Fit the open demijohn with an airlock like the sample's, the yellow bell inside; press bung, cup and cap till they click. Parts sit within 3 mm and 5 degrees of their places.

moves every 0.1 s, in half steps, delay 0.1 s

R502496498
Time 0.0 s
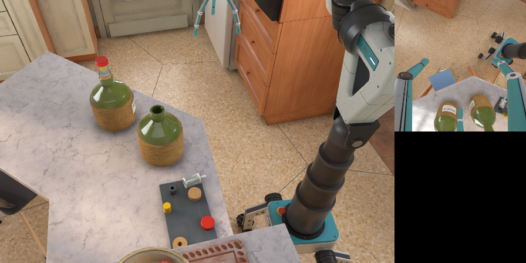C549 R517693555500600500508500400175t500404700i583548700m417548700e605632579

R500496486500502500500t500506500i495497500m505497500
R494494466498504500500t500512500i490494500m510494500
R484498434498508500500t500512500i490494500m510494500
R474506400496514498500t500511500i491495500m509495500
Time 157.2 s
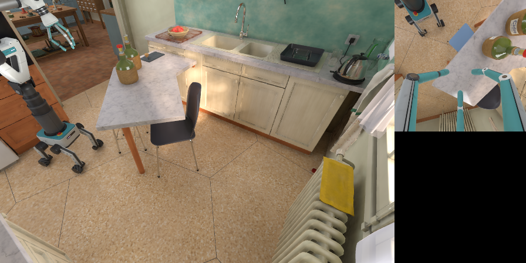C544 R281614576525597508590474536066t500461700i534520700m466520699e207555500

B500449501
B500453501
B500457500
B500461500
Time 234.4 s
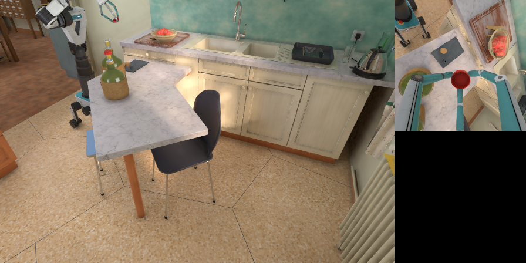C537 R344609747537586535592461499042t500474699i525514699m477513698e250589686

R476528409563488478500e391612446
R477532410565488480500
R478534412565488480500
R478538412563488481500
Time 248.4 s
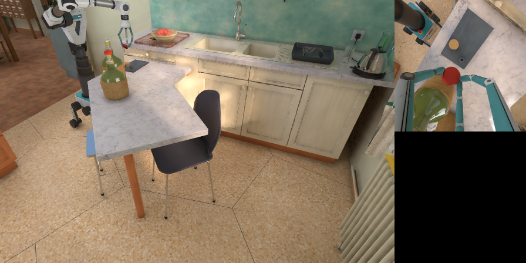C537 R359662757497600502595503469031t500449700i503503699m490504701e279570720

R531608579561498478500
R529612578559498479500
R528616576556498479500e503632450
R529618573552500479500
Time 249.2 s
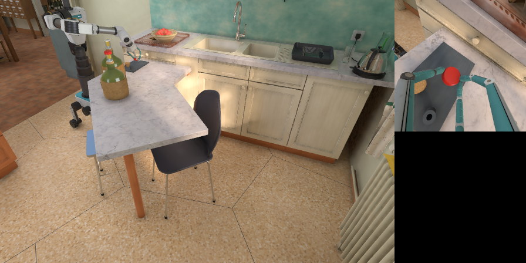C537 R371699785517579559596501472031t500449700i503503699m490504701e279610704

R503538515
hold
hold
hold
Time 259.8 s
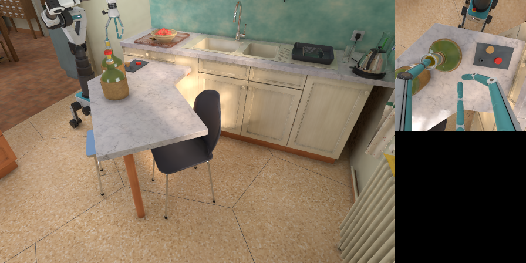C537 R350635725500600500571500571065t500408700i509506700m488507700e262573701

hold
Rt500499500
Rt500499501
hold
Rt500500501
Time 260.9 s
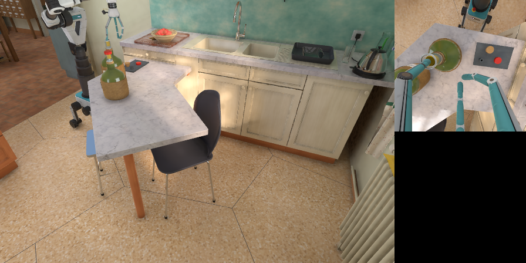C537 R351634725500600500571500571065t500408700i509506700m488507700e262573701

R498474504t500500499
R498472504
R500480503t500499500
R500490503
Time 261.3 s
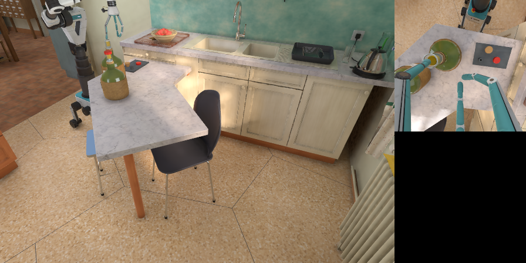C537 R350631725500600500571500571064t500409699i509506700m488507700e262571702

hold
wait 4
R499506506
R498516507
R498522507
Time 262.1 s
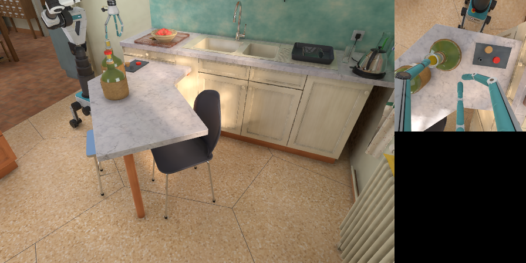C537 R351630725500600500571500571065t500408700i509506700m488507700e262571702

R496520505
R498512504
hold
hold
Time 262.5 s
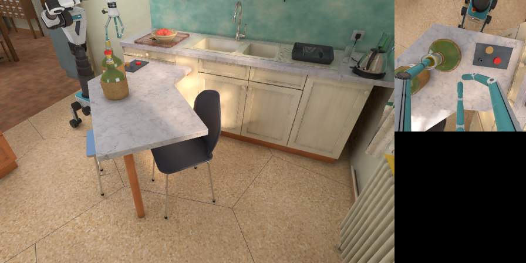C537 R350634726500600500571500571065t500408700i509506700m488507700e262573701

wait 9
R498500504
hold
hold
R500498503
hold
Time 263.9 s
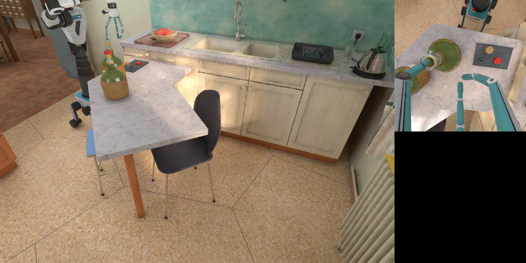C537 R350634726500600500571500571065t500408700i509506700m488507700e262573701

R500500503
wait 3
R498498501
R498500501
hold
R498500501
R498498501
R498498501500500500500
hold
R500500503t500500501
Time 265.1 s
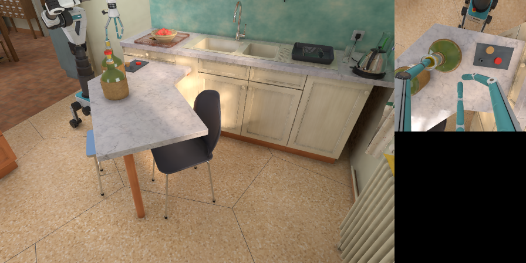C537 R350635725500600500571500571065t500408699i509506700m488507700e262573701

hold
hold
Rt500501500
Rt500502499
Rt500502498
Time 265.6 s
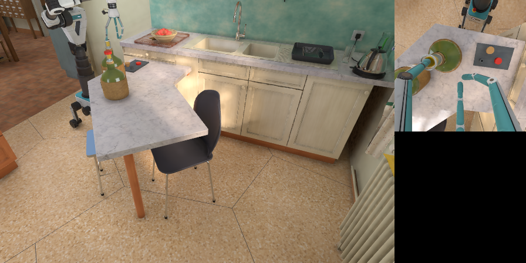C537 R350635725499600500571501571065t500408700i509506700m488507700e262573701

Rt500502498
R500498503500500500500
R498496504t500500501
R498494504t500501503
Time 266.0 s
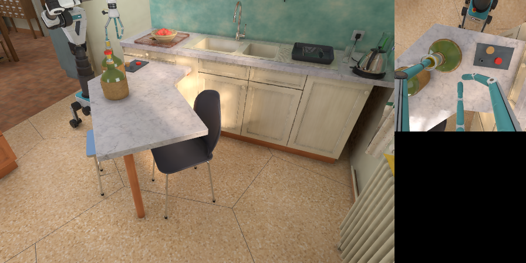C537 R350635725499600500571501571064t500410698i509506700m488507700e262573701

R498492504t500499503
R500488503t500498502
R500480503t500496500
R500472503
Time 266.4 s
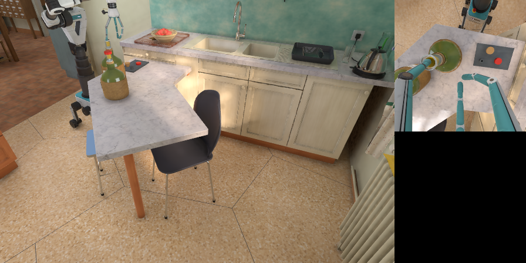C537 R350634725499600500571501571065t500408701i509506700m488507700e262573701

R498474504t500500499
Rt500502499
hold
hold
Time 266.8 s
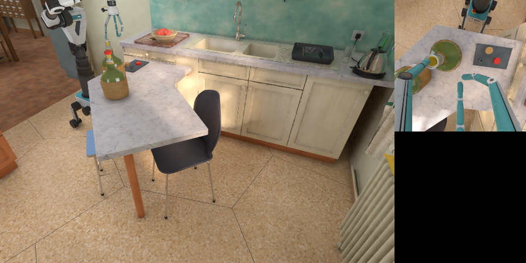C537 R350630725499600500571501571066t500407700i509506700m488507700e262572702

hold
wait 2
R502486513t500505500i525514500m478513500
R504476526t500511500
R512488558t500511500
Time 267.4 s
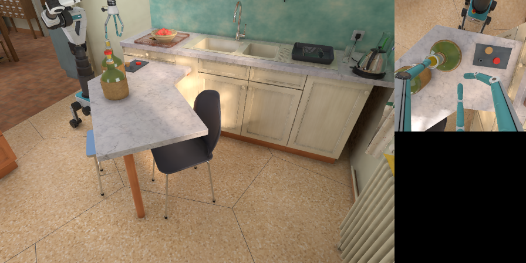C537 R350630726499600500571501571081t500412700i522513700m477513700e263572702

R520516585t500511500e530498530
R525546606t500511500e542510534
R527566614t500511500e546516536
R526580617t500511500e550528535
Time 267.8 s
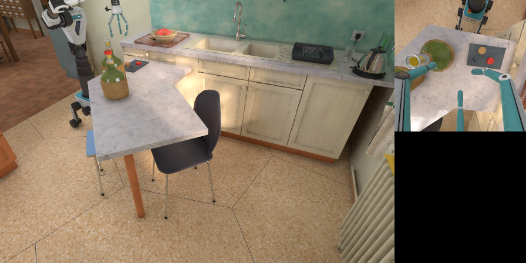C537 R354633739499600499571501571088t500427700i534520700m466520700e267571707

R525588613502500499500t500511500e552530537
R526592610t500511500e554534540
R523596607t500511500
R524598604t500511500
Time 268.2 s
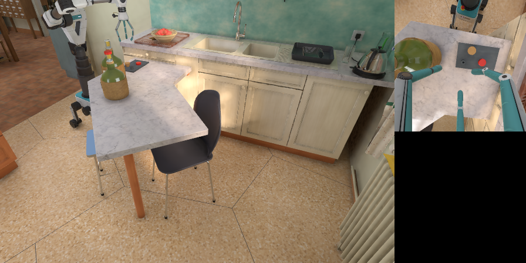C537 R358648758499600500571501571078t500442700i534520700m466520700e276575714

R523602599t500511500
R521606596t500512500e554550550
R520610592t500503499i494497499m505497499e549552551
R518614586t500516497i477487494m522487494e548558552
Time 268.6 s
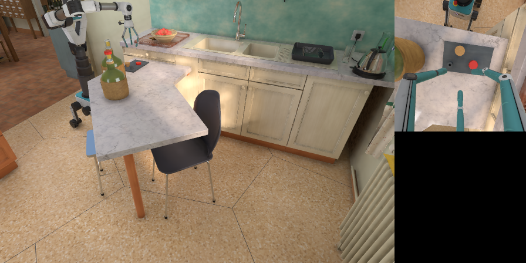C537 R362666775499600500571501571068t500457700i534520700m466520700e286583722

R518616579500500497500t500504500i501500500m499501500e545566549
R514616567e539566543
R512612553i514508503e533564538
R509590533
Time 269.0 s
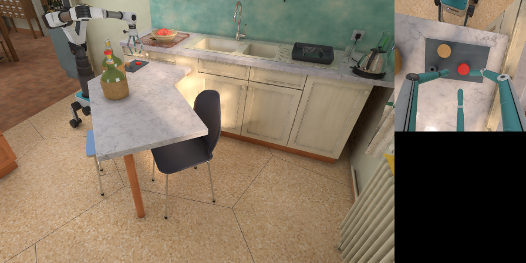C537 R365686787500600500571500571062t500462699i532518699m468519699e294592731

R504566519t500499500
R500538510
hold
hold
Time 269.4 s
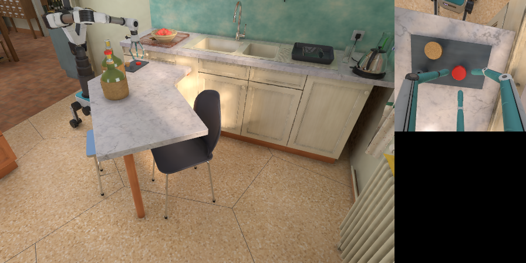C537 R366697790500600500571500571066t500461699i534520700m466520699e297600734

hold
hold
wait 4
R497510500
R497524500
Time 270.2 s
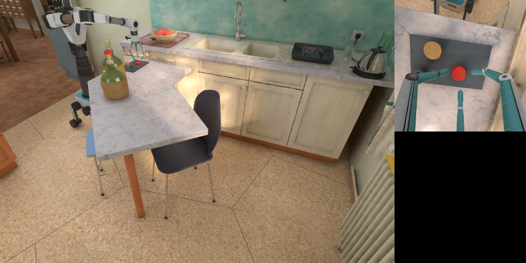C537 R366698791500600500571500571066t500461699i534520700m466520699e297600734

R496540498498500501500
R497548500
R497548500
R497540500e505522506
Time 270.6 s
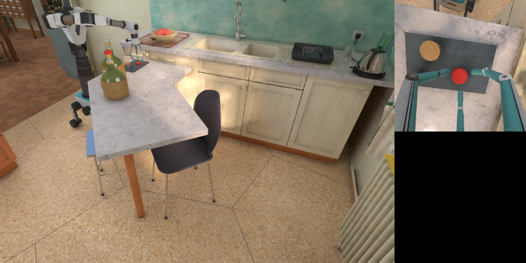C537 R366704790500600500571500571066t500461699i534520700m466520699e297604734

R498524501
hold
hold
hold
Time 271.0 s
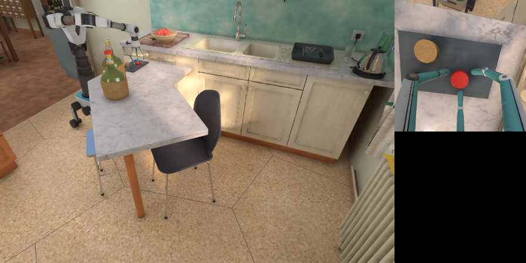C537 R366709790500600500571500571066t500461699i534520700m466520699e298606735

hold
Rt500503500i498499500m502498500
Rt500508500i493496500m507496500
Rt500512500i490494500m510494500
Rt500512500i489494500m510494500
Rt500506499i493496499m507496499
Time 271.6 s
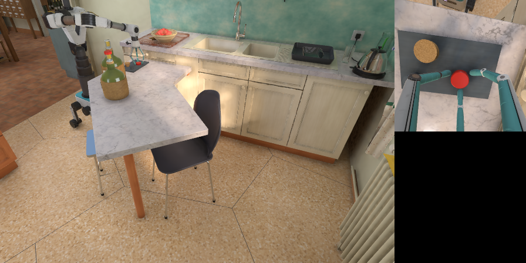C537 R366709790500600500571500571051t500468700i528516700m472516699e298606735

Rt500518494i476486491m524486491
Rt500534487i458475480m543475480
Rt500542482i448470471m552470471
Rt500540483
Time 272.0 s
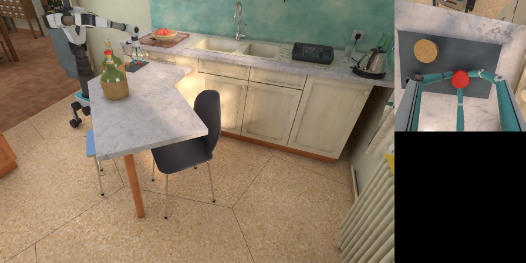C537 R366709790500600500571500571041t500474698i524514699m476514699e298606735

Rt500538484m552470471
R498496501t500537485i448470471m552469471
R498480501
R498460501
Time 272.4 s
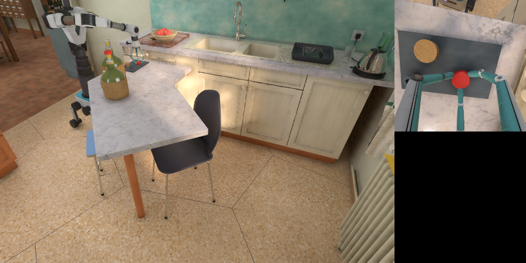C537 R366709790500600500571500571040t500476697i524514699m476515699e298606735

R499438498
R497420492
R489400478e478442474
R481384460e470430462
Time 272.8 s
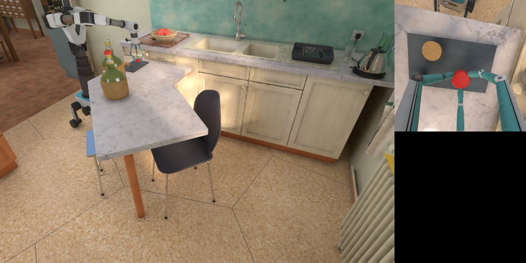C537 R366700789500600500571500571040t500476697i524514699m476514699e297602733

R474376440t500537486i447470471m553470471
R469378426
R466384416
R462388411e439446433
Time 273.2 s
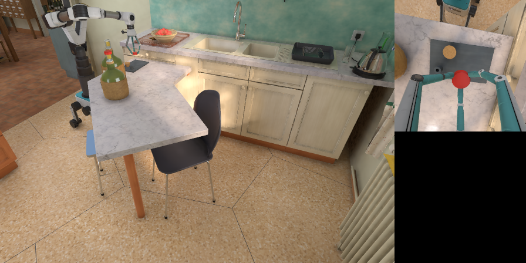C537 R362681780501600500571500571040t500476697i524515699m476515699e290590725

R462392407e435444438
R460396405
R458400402
R458404399
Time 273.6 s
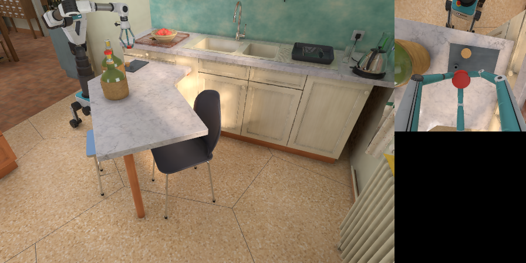C537 R356662764501600500571500571040t500476697i524515699m476515699e279580714

R457406397t500536486i447471470m554471470e432470448
R458408395e430470452
R457412393e430474455
R454414390e431480456
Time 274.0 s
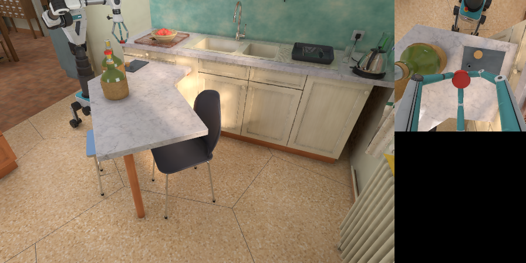C537 R349646746500600500571500571040t500476697i524515699m476515699e267574704

R453420388e433486460
R453424385e436490463
R454434390i447472471e440496465
R457448397e448500469
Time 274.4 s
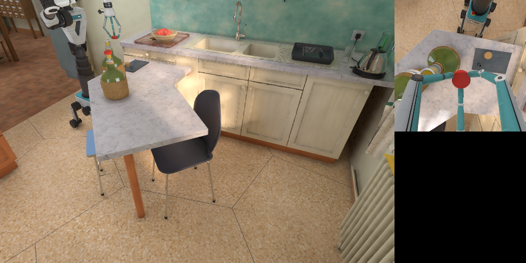C537 R341633727500600500571500571040t500476697i524515699m476515699e254571697

R465472419e458506473
R476494443
R488504469
Rt500535487i446472470
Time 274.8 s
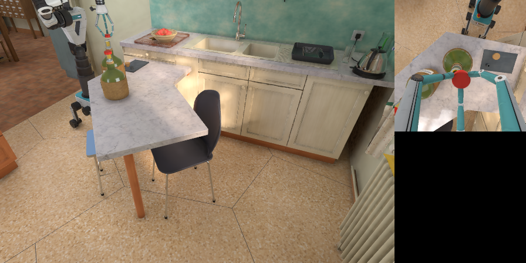C537 R335627711500600500571500571040t500477697i524515699m476515699e246571692

hold
hold
Rm554472471
hold
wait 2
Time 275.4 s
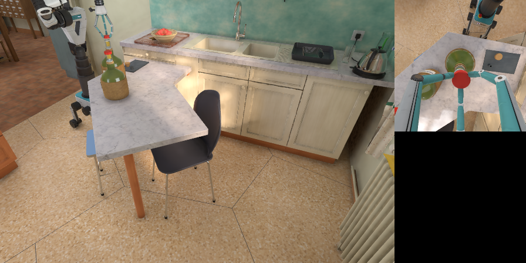C537 R334627709500600500571500571040t500477697i524515699m476515699e246572691

hold
R497508502500500497500
R494516499501500494500
R493524498
R496524498
R498518501
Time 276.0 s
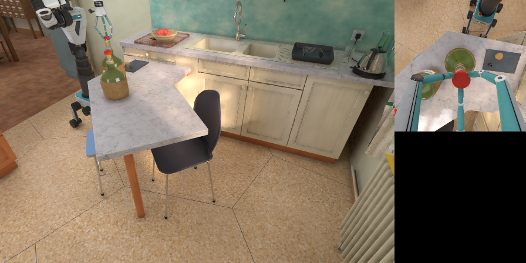C537 R334630709502600500571499571040t500477697i524515699m476515699e244573690

hold
hold
R498498504t500534488i446472470m555472470
hold
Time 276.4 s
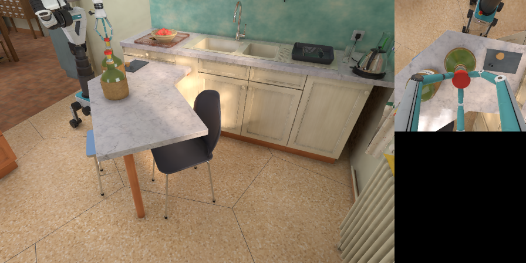C537 R334632709502600500571498571040t500476697i524515699m476515699e243574689

hold
R500510503
R500522503
R500532503
R500532503
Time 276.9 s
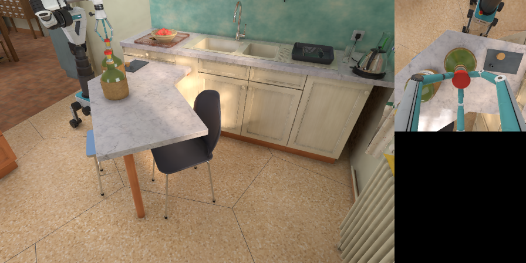C537 R334635709502600500571498571040t500477697i523515699m477515699e243575688

R500528503e499508496
R501528502t500538484i450469473m551469472e500506497
Re499510496
hold
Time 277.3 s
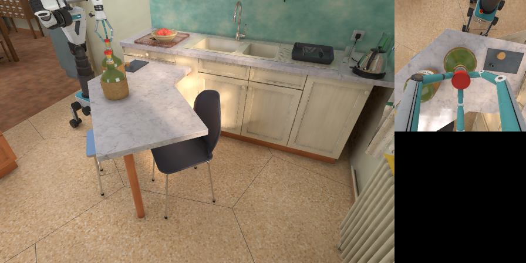C537 R334635709503600500571498571040t500476697i522515698m476514698e243575688

hold
hold
R500516503t500520494i473484490m528484490
R500506503t500500501i500500501m500500501
R500500503t500499500m499500500
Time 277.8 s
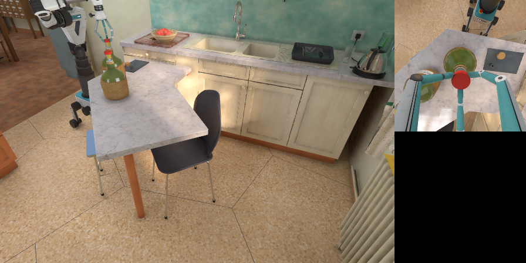C537 R334635709503600500571498571041t500476697i523515698m476514698e243576688

R500496503t500499500i501500500m499500500
R498490504t500499499i501500499m499500499
R498486504t500498500i501500499m498501500
R498474504t500490501i507503500m493504500
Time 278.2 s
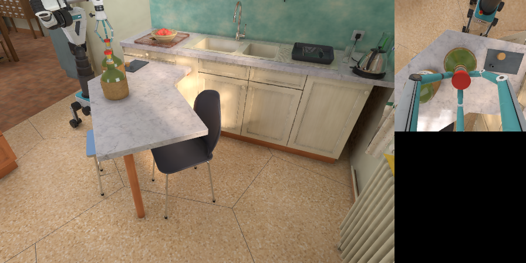C537 R334635709502600500571498571046t500473697i526517698m474515699e243576688

R495462506t500490502i507503501m494504501
R478450524e486478505
R456448545500500503500t500497501e474472504
R434452563m499500500e463472500
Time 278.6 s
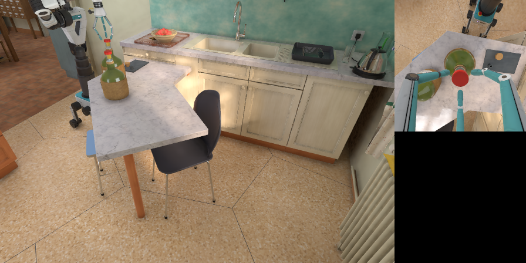C537 R332629710502600500571498571062t500463699i532519699m467519699e243573689

R426458571500500503500t500499501e459474498
R436466562500500503500e464478499
R450470547
R471482528
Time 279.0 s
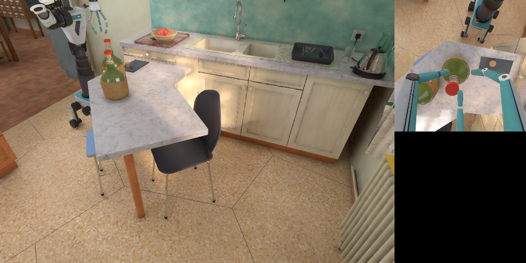C537 R321623721501600500571499571064t500462700i533520699m467519699e236568689

hold
hold
hold
hold
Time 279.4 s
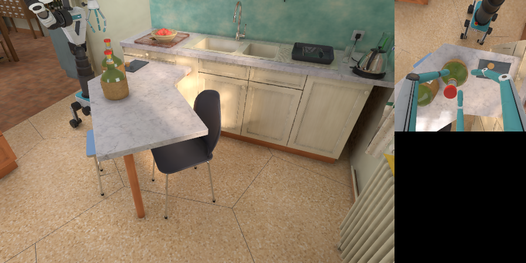C537 R318621723501600500571500571064t500462700i533520699m467519699e235567690

hold
hold
hold
hold
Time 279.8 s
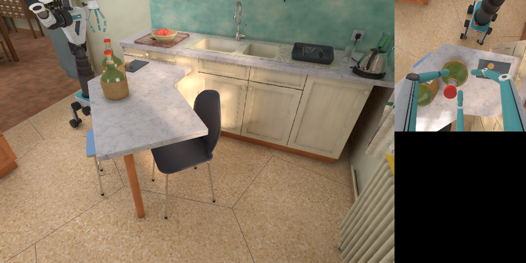C537 R318621723500600500571500571064t500462700i533520699m467519699e235567690

hold
hold
hold
hold
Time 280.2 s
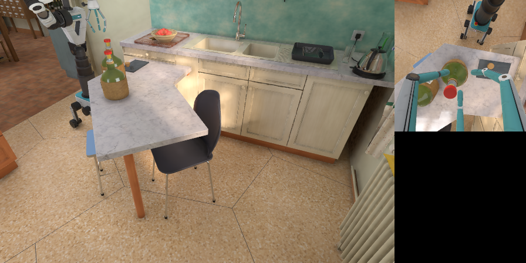C537 R318621723500600500571500571064t500462700i533520699m467519699e235567690

done
